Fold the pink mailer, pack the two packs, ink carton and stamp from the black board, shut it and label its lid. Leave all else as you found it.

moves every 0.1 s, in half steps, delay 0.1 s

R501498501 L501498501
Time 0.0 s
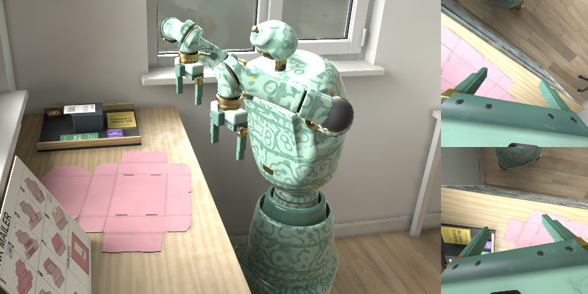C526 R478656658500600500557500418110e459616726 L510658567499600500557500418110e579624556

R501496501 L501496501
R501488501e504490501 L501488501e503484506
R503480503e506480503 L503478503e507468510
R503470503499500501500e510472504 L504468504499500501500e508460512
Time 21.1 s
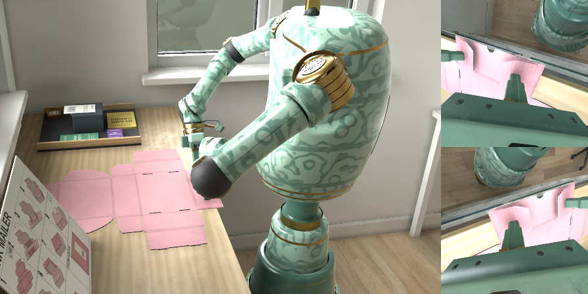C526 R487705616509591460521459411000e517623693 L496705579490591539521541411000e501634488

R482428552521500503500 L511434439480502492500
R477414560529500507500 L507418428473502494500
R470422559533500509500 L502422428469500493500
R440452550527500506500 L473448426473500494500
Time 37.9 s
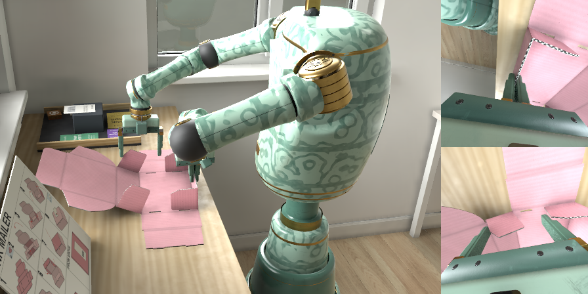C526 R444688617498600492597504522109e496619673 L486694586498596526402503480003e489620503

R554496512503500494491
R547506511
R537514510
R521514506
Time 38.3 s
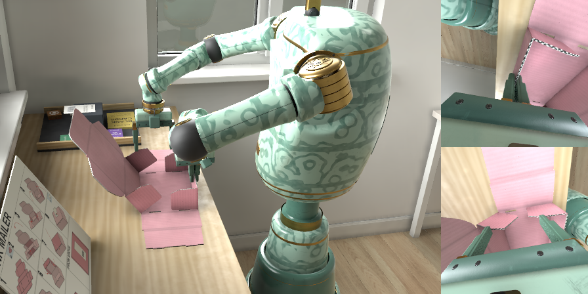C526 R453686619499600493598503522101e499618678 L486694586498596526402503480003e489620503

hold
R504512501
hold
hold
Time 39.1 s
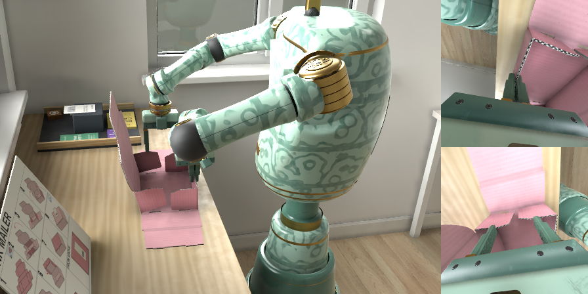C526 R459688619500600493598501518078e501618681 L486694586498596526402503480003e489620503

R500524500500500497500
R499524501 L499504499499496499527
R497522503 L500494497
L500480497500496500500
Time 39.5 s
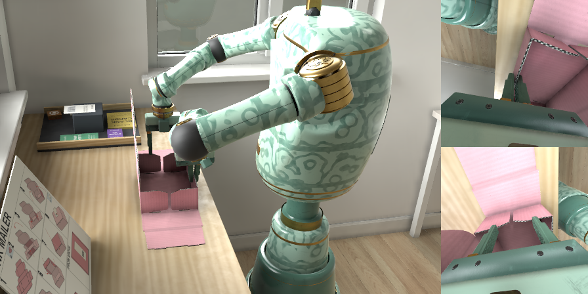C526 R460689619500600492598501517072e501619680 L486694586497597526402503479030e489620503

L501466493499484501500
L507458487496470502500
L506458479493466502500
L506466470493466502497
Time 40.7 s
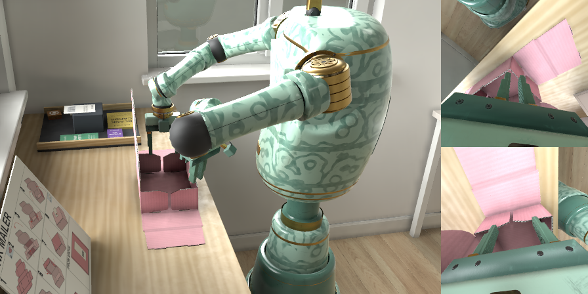C526 R460689619500600492598501517072e501619680 L488679561487598515437503422017e490608483

L488512434498466493500
L486516435500466494497
L485522437498466496500
L484526438498464496500
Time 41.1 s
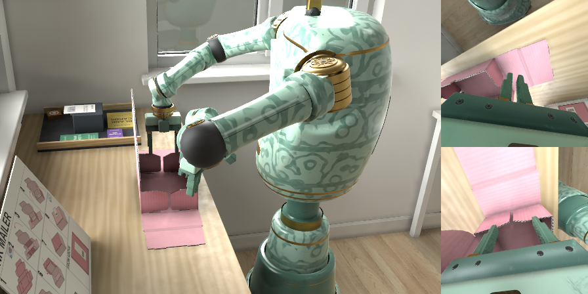C526 R460689619500600492598501517072e501619680 L486682544487599510464505407010e499608468

L481528438500464494500
L479528437500466494496
L481528438498466496500e527498471
L482528440498464496495
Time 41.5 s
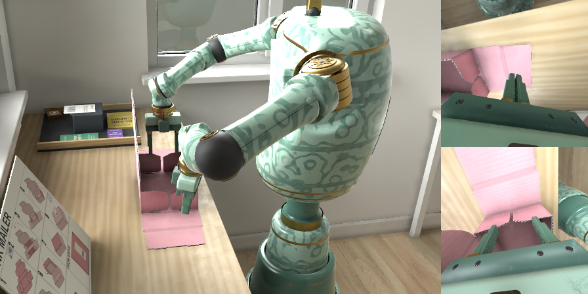C526 R460689619500600492599501517072e501619680 L482689530488599507490506401003e506608460

L483530445500464494500
L486538451500468494500
L490554466500480497500
L492562482
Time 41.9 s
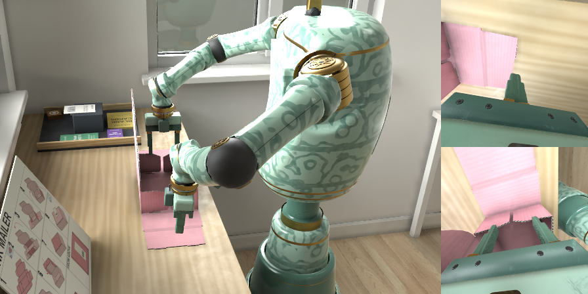C526 R460689619500600492599501517072e501619680 L479696518490599504516506401000e510611457

L496540493
L499512499
hold
hold
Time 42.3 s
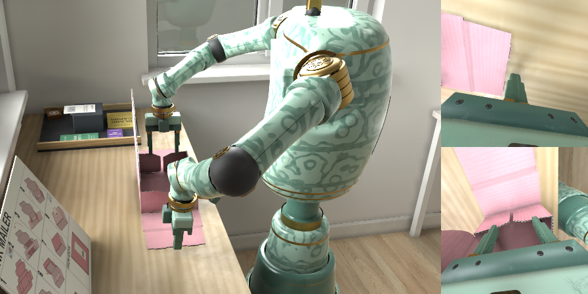C526 R460689619500600492599501517072e501619680 L479703517490599504517506402000e511614457

hold
hold
L496502502
L494502503
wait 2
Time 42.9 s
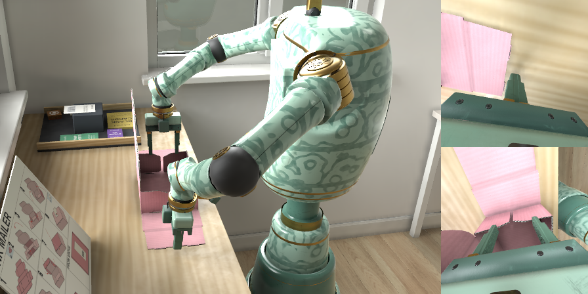C526 R460689619500600492599501517072e501619680 L478704517490599504517506402000e511614458

hold
L502510504499498499500
L506520508499494499500
L503520511
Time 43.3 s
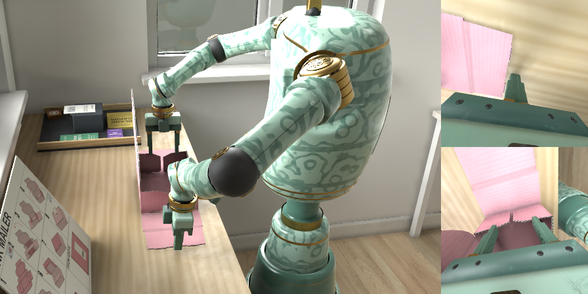C526 R460689619500600492599501517072e501619680 L479706518491600503519505402000e510615459

L496512513
L495506517
L492500523
L494494519
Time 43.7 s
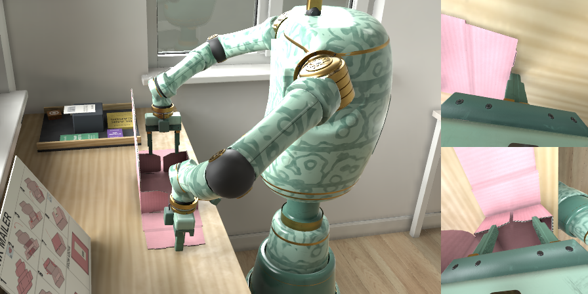C526 R460689619500600493599501517072e501619680 L479707520491600503519504402000e509617460

L493486513
L495478514504500501500
L495472517509500503500
L494468521517502505500
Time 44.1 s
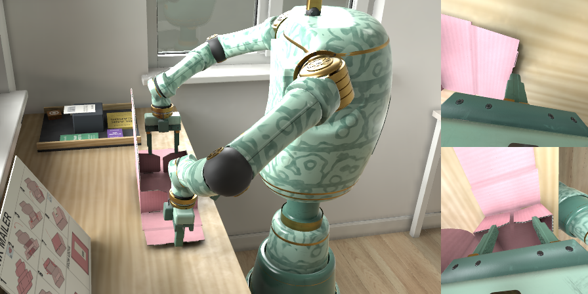C526 R460689619501600493599501517072e501619680 L479703522490599504520506402000e508615460

L491466527526504508500
L490468531531504510500
L490472537534504513500
L491480536531502510500
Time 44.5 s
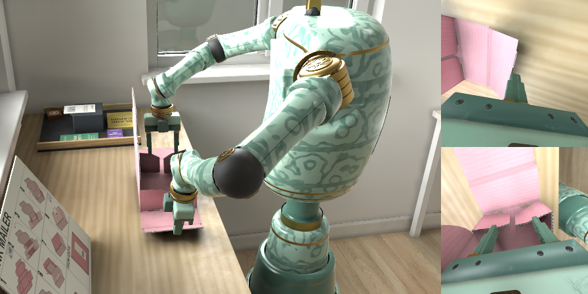C526 R460689619501600493599500517073e501619680 L477696527484596525516527405000e514613454

L491488530526502508500
L493492531524504506500e511500491
L494496530526504505500
L495514531528504505500
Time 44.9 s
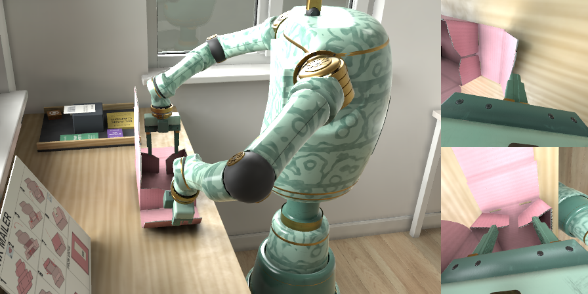C526 R460690619501600493598500517073e501619680 L476693531480589542512545411000e518613451

L495528531530504506500
L491504530517502508500
L491468527505500510512
L491456530500500511500
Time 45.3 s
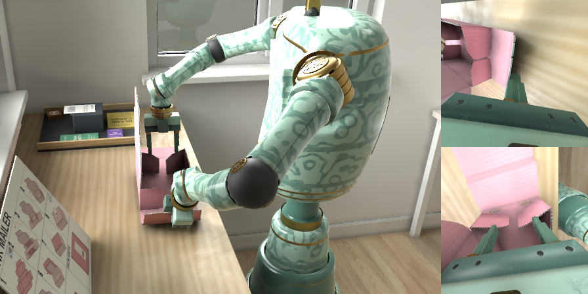C526 R460690619502600493599500517073e501619680 L475693537477581553508556418012e519616452

L489458541499500513522
L486468547
L486476550500500503519
L485486554
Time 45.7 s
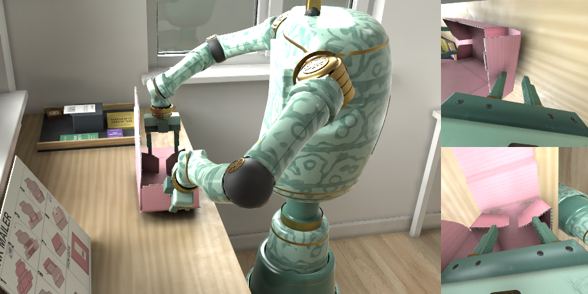C526 R460690619502600493598500517073e501619680 L473686546472580553505556417052e516618455

L485498560
L484508564
L484514561e461520551
L490510540e474510533
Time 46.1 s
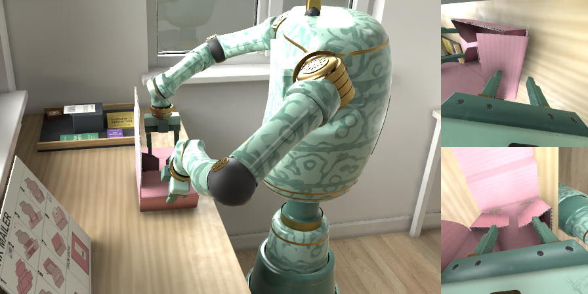C526 R460690619502600493598500517073e501619680 L470687560472580553505556418052e508623465

hold
hold
hold
L490504526497500506494
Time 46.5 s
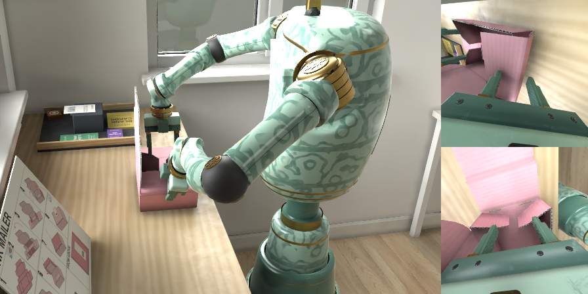C526 R460690619502600493599500517073e501619680 L470687561472580553504557418052e507623466

L482506549496500510493
L482510537492500514500
R499518501500500500506 L485516510488498516493
R499516501 L488518495481494515500
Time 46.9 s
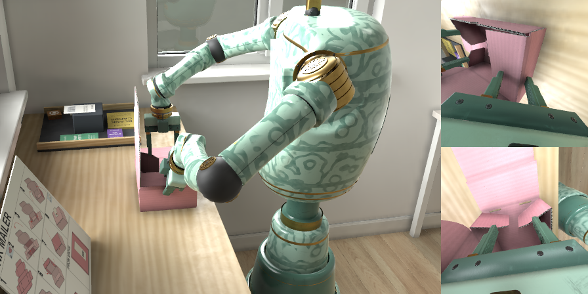C526 R460690619502600493599500517073e501619680 L467689568463579549499552415039e505628474

R500514500500500500511 L490520493475492512491
R499514501 L491518495471490514500
R499514504 L493516493466486513490
L495514490466484510500
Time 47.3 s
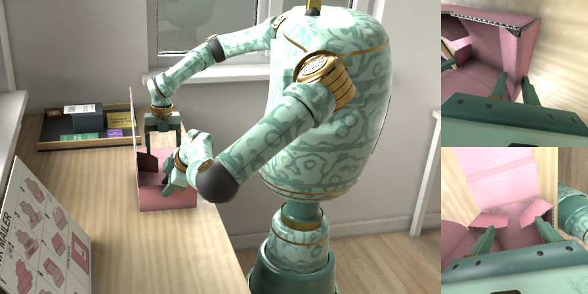C526 R460689619502600493598500517084e501619680 L465692567452583528502533406022e503633481

R497514503 L497514492466484507497e482514554
L494520489465482505500e484514561
L492528485465480503500
L495530482466480501500
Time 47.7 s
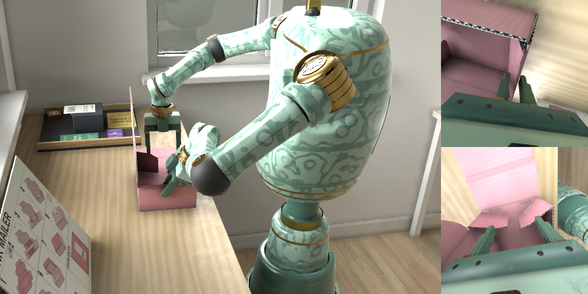C526 R460689619502600492599500517084e501619680 L464694566446584501514510402020e500636494

L499530480466480501500
L502528483466480501500
L504524484470482500500
L502520486482490499500
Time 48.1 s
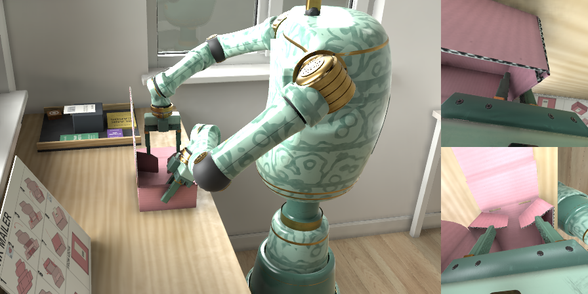C526 R460689619502600492599500517084e501619680 L465698565445581478526492404020e501641504

L502520486
L501524487496498499490
L500524489
L500520489497498497505
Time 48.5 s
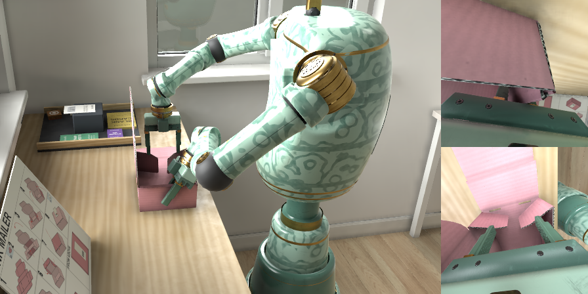C526 R460689619501600493599500517084e501619680 L465700564445579474528489405018e502642508

hold
hold
L498514490494496500496
hold
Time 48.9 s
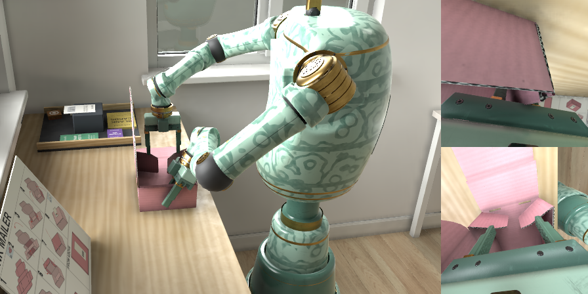C526 R460689619502600493599500517084e501619680 L465701564447580473529487405022e502643508

hold
hold
L497518492496498502496
L497524492496498502493e499500504
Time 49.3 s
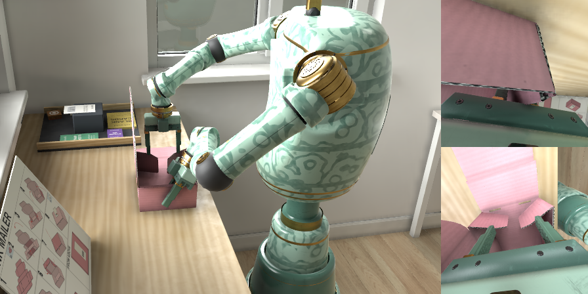C526 R460689619502600493599500517084e501619680 L465701564447581473529487405020e502642508

L498524490
R496502502 L497502500500500500500
L497502500500500500494
hold
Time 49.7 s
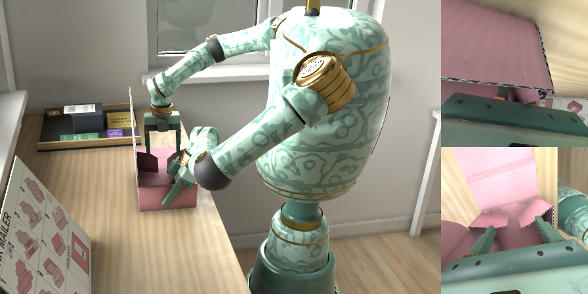C526 R459689619502600493599499517084e500619680 L465701565447582476527489404017e501642507

hold
hold
L498504496
R501512499 L500514489492494503500
R501518499 L499524483487492505500
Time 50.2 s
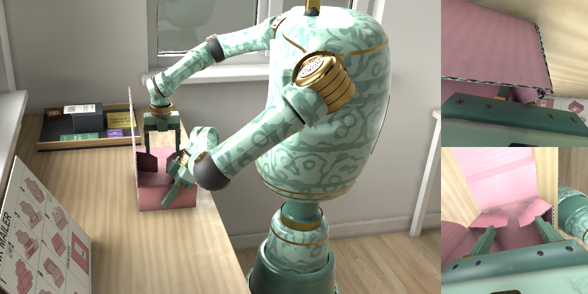C526 R459689619501600493599500517084e501619680 L465701564447581476527489404017e501642507

R503520500 L501526482487492505500
L499528483487492505509
hold
R497500500 L497500500500500500500
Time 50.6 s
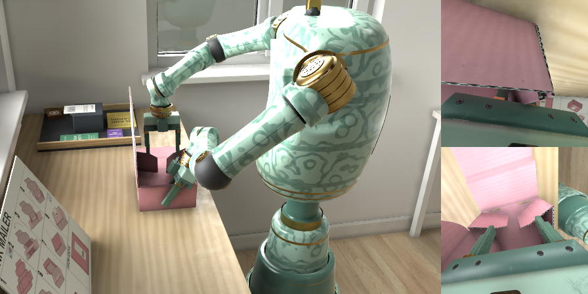C526 R459689619502600493599499517084e500619680 L465701564448581473529487405021e502642509

hold
hold
hold
hold
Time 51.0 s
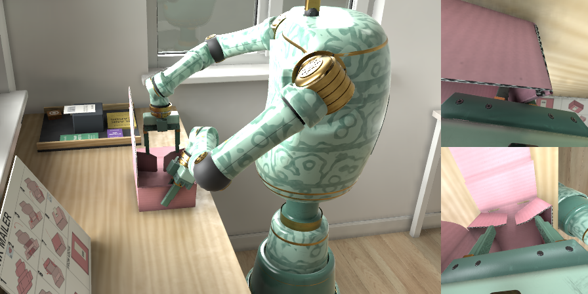C526 R459689619502600493599499517084e500619680 L465701564447581475527488404018e501642508

hold
hold
hold
hold
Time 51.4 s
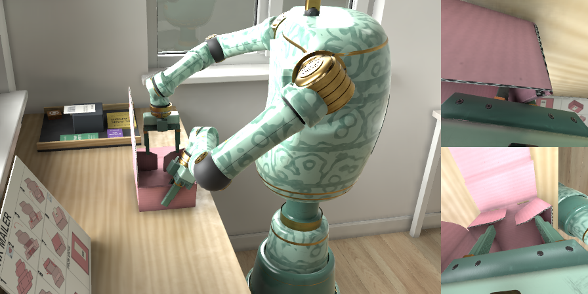C526 R459689619502600493599499517084e500619680 L465701564448581475527488405018e501642508

hold
hold
hold
L500510497
L500518497499500501510
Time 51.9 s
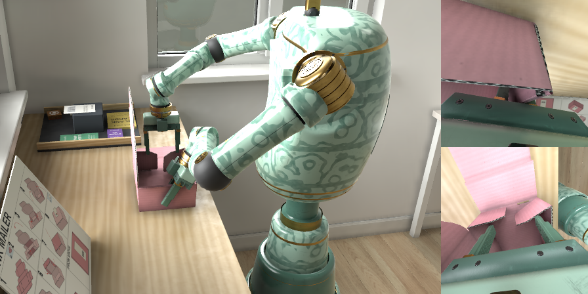C526 R459689619502600493599499517084e500619680 L465701564448581475527488405018e501642508

L500520497
L500518497497498500505
hold
hold
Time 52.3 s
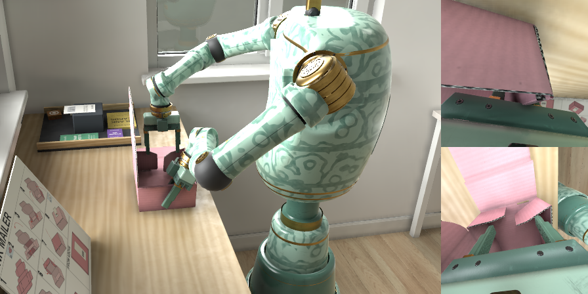C526 R459689619502600493598499517084e500619680 L465702564449582475527488405024e502642508

hold
L499514499499500504503
hold
hold
hold
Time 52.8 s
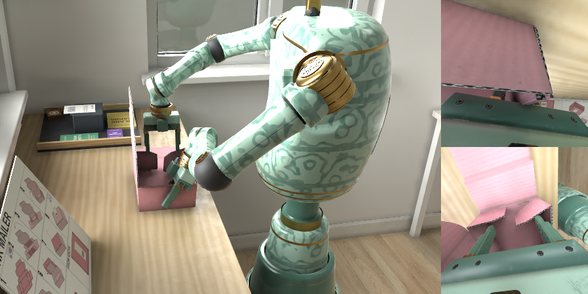C526 R459689619502600493598499517084e500619680 L465702565449583476527489404027e502642508

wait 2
R496472510500506500479 L496510496493494507493
R492446520500514500469 L494508495492492509500
R490456529500524500500 L494508497493494507500
R487482534500534500490
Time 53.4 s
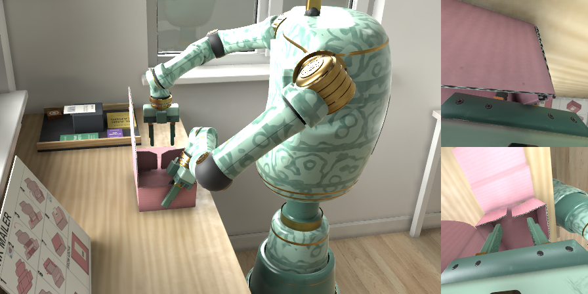C526 R458681623501600493600500507053e501614683 L465702564448581473529487405021e502643509

R486496539499538499500 L494510497495496506500
R486500542499538499490
R487502543501538499500
R486502544501538499490
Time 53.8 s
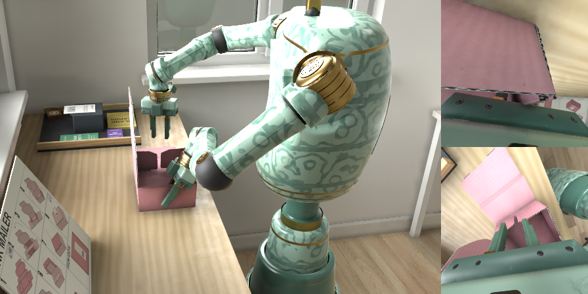C526 R456680632499600492597499477033e505612688 L465702564448581473529487405021e502643509

R485504543500536500500
R487508540499536499495
R489512541499538499500
R486514542500538500496
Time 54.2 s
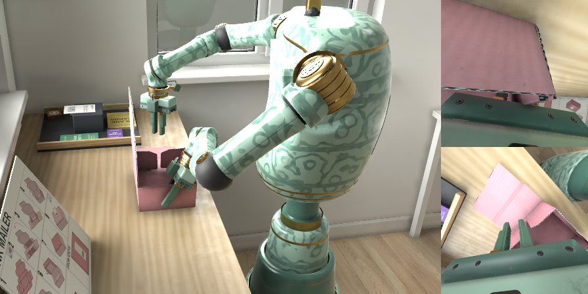C526 R453682641498600492587498450018e508612691 L465702564448581473529487405021e502643509

R487516543500538500500
R487518543499538499497
R486520542499536499500
R486522542499538499500
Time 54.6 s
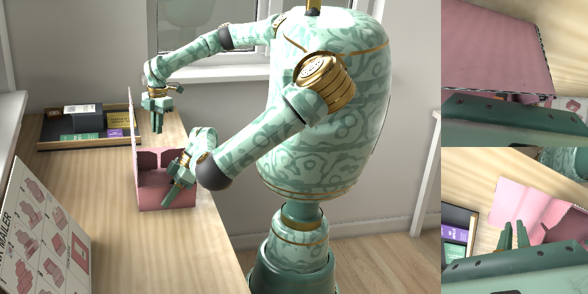C526 R450686651496600492569497428011e511612693 L465702564448581473529487405021e502643509

R487524543500538500500
R487524543500536500496
R487524540497538500500
R489526539497538500495
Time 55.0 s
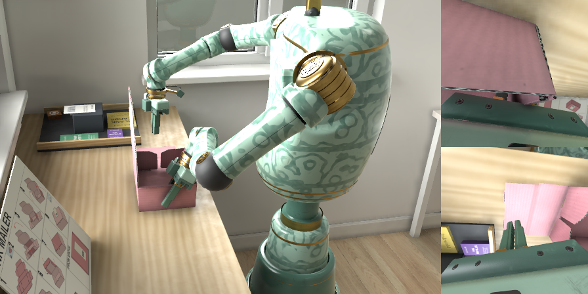C526 R448691660494599492544495411004e513613694 L465702564448581473529487405021e502643509

R489528536500536500500
R490532531500534500500
R492550523500522500500
R495564517500508500500
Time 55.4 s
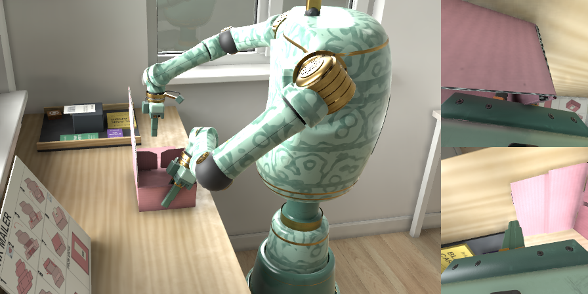C526 R446697667493599493523495403000e513615694 L465702564448581473529487405021e502643509

R497544509
R499514501
hold
hold
hold
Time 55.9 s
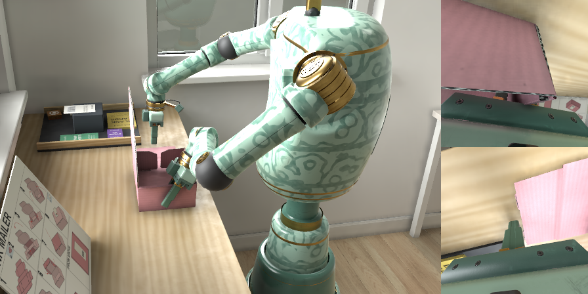C526 R446705668492599493522495402000e512619691 L465702564448581473529487405021e502643509

hold
R499502501
R496502502
hold
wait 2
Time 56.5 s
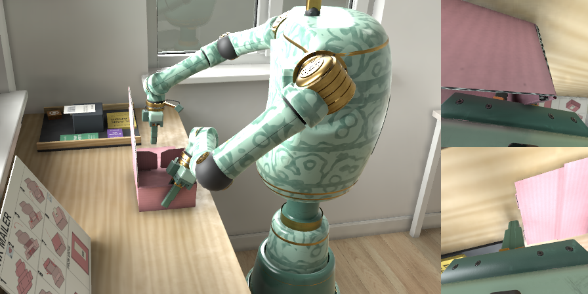C526 R446705668492599493522495402000e512619691 L465702564448581472529487405021e502643509

R499508504
R499516504
R499516499
R501510490
